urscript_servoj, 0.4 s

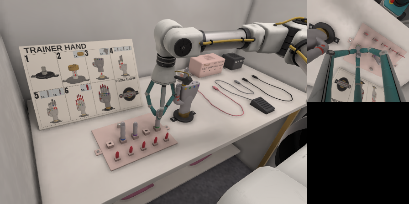R joints 104 52 -97 126 93 -87 -15, 518 -175 81, 0 0 -100, 3 100 0, 12, tips 0 -11 198, 11 7 199, -12 6 198. Torso joints 256. Camera 68 182 525, 67 -48 -56, -54 -84 8
servoj([1.8234, 0.8998, -1.6912, 2.1925, 1.6165, -1.5126, -0.2582])
rq_move(238)
set_thumb([0.000, -0.011, 0.198])
set_index([0.011, 0.007, 0.199])
set_middle([-0.012, 0.006, 0.198])
set_torso([0.256])

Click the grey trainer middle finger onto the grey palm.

servoj([1.8544, 0.9028, -1.6643, 2.1901, 1.6612, -1.5437, -0.2635])
set_thumb([0.000, 0.007, 0.191])
set_index([-0.013, -0.008, 0.187])
set_middle([0.013, -0.008, 0.187])
